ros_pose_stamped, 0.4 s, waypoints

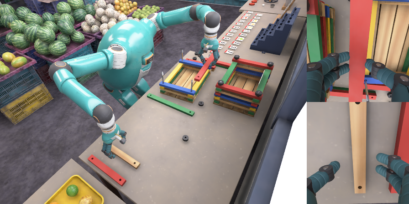R 314 -626 850, -1 0 -100, -14 -99 0, 61, tips 0 -40 145, 12 39 146, -12 39 147. L 552 -30 985, 1 0 -100, -100 8 -1, 22, tips 0 19 145, 12 -20 146, -12 -20 146. Base. Camera 745 -940 1585, -39 61 -69, 89 45 -10
right_pose: {position: {x: 0.3141, y: -0.6263, z: 0.8495}, orientation: {x: 0.997, y: -0.071, z: -0.005, w: 0.001}}
right_gripper: {position: 0.0615}
right_thumb: {thumb_x: 0.0000, thumb_y: -0.0396, thumb_z: 0.1453}
right_index: {index_x: 0.0115, index_y: 0.0391, index_z: 0.1465}
right_middle: {middle_x: -0.0115, middle_y: 0.0388, middle_z: 0.1468}
left_pose: {position: {x: 0.5515, y: -0.0299, z: 0.9848}, orientation: {x: -0.678, y: 0.735, z: -0.002, w: 0.003}}
left_gripper: {position: 0.0221}
left_thumb: {thumb_x: 0.0000, thumb_y: 0.0194, thumb_z: 0.1445}
left_index: {index_x: 0.0115, index_y: -0.0197, index_z: 0.1461}
left_middle: {middle_x: -0.0115, middle_y: -0.0198, middle_z: 0.1461}
base: {forward: 0.0000, left: 0.0000, turn_left: 0.000}

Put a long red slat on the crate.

right_pose: {position: {x: 0.3146, y: -0.6293, z: 0.8498}, orientation: {x: 0.997, y: -0.072, z: -0.004, w: 0.003}}
right_gripper: {position: 0.0613}
right_thumb: {thumb_x: 0.0000, thumb_y: -0.0393, thumb_z: 0.1455}
right_index: {index_x: 0.0115, index_y: 0.0392, index_z: 0.1464}
right_middle: {middle_x: -0.0115, middle_y: 0.0382, middle_z: 0.1469}
left_pose: {position: {x: 0.5179, y: -0.0305, z: 0.9790}, orientation: {x: -0.682, y: 0.731, z: -0.003, w: 0.003}}
left_gripper: {position: 0.0071}
left_thumb: {thumb_x: 0.0000, thumb_y: -0.0006, thumb_z: 0.1356}
left_index: {index_x: 0.0115, index_y: -0.0026, index_z: 0.1400}
left_middle: {middle_x: -0.0115, middle_y: -0.0027, middle_z: 0.1400}
